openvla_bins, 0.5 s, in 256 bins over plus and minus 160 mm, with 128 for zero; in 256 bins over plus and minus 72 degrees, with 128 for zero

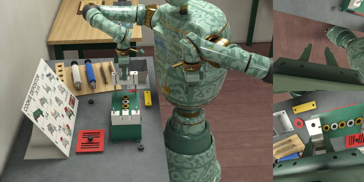R -57 -74 1782, 2 83 56, 4 56 -83, 31. L 198 16 1399, 3 83 56, -2 -56 83, 42. Base. Camera 1125, -2 -83 -56

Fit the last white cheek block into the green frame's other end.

128 129 130 128 128 128 46 128 128 128 128 128 128 98 128 128 128
